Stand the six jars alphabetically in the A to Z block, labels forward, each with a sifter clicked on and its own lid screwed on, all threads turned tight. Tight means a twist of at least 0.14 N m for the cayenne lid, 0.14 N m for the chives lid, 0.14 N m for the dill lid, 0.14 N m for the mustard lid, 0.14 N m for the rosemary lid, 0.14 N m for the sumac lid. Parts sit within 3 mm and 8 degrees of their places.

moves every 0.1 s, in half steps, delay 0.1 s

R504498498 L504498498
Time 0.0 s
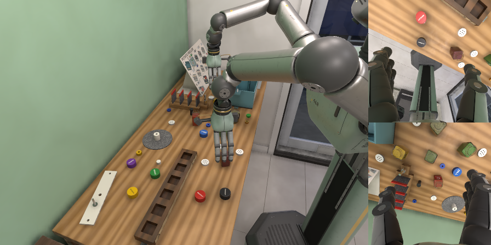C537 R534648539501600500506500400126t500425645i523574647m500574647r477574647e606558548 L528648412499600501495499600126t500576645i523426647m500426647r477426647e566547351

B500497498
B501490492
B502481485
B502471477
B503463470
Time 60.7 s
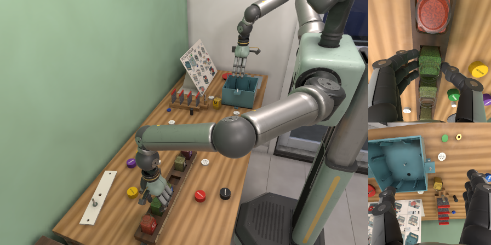C537 R576648566500600500464500407126t500425645i523574647m500574647r477574647e644548583 L466693383500600500407500537040t500529645i523472646m500471647r477473646e528592355

L502500499t500497500i500501500m500503500r500501500
Lt500501500i500499500m500499500r500499500
L503500501
L503498501t500501500i500499500m500499500r500499500
L503494501i500499500m500499500r500499500
L503482501t500502500i500497500m500497500r500497500
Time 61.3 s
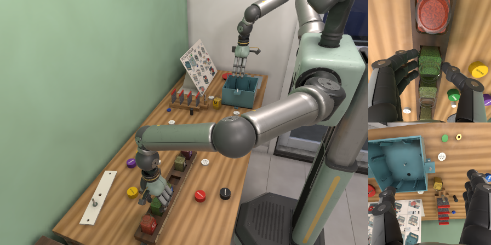C537 R576648566500600500464500407126t500425645i523574647m500574647r477574647e644548583 L466693383500600500407500537044t500532645i523471646m500470647r477471647e528592355

L503464501t500507500i500493500m500494500r500493500
L504438503t500508500i500492500m500493500r500492500
L508418512500504500500t500506500i500494500m500495500
L518428536500510500500
L528456560500514500500t500501500
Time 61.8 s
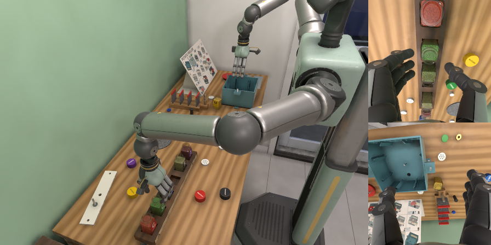C537 R576648565500600500464500407126t500425645i523574647m500574647r477574647e644548583 L468678387500600501408499540057t500538645i523463646m500463647r477464647e530586353

L537478587499520498500
L546492605499524498500e480486535
L550498612500526500500e478484540
L550498612500528500500
L551498611500528500500
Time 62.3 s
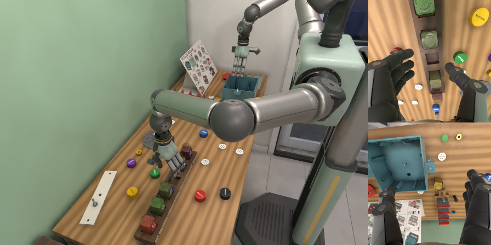C537 R576648566500600500464500407126t500425645i523574647m500574647r477574647e644547583 L479675414500600500420500560058t500538645i523463646m500463647r477463647e525582362

L551500611502526499500e472482565
L550500609502526499500e474474573
L549498610500528500500e475478580
L549498610500526500500e476490581
L549498610502526499500e479494587
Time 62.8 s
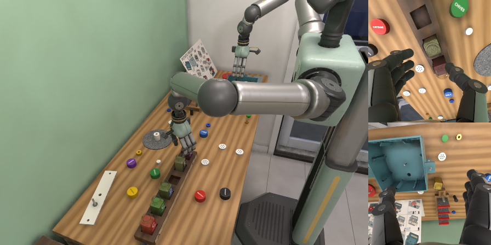C537 R576648566500600500464500407126t500425645i523574647m500574647r477574647e644548583 L492675445500600499437500578058t500538645i523463646m500463647r477463647e519577382

L549498610502528499500e483494591
L550502609502528499500e488498596
L550514612502526499500
L548530608500526500500
L548556604500526500500
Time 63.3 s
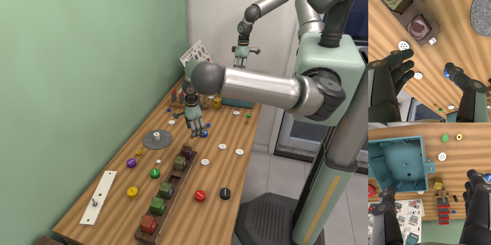C537 R576648566500600500464500407126t500425645i523574647m500574647r477574647e644548583 L506679475500600499460501592058t500538645i523463646m500463647r477463647e516578409

L542574593503522501500
L532566567503516501500
L520544539502510499500
L508520516502506499500
L503504501501502502500
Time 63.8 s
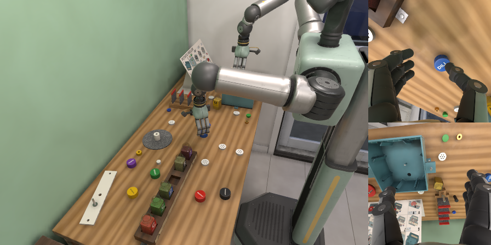C537 R576648566500600500464500407126t500425645i523574647m500574647r477574647e644547583 L513693492501600500473501596058t500538645i523463646m500463647r477463647e517588426

hold
hold
hold
hold
L500500496
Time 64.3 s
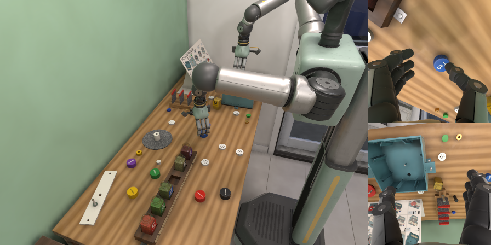C537 R576648566500600500464500407126t500425645i523574647m500574647r477574647e644548583 L513693492500600500473500596058t500538645i523463646m500463647r477463647e517588426

hold
hold
hold
B500497500
L501498497 B500487500
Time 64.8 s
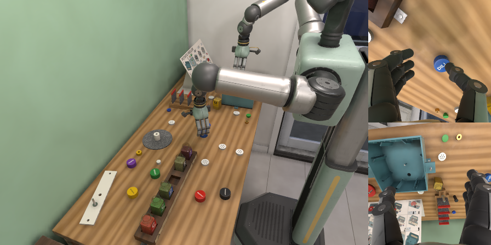C537 R576648566500600500464500407126t500425645i523574647m500574647r477574647e644548583 L513693492500600500473500596058t500538645i523463646m500463647r477463647e517588426

B500474500
B500462500
B500452500
B500447500
B500446500
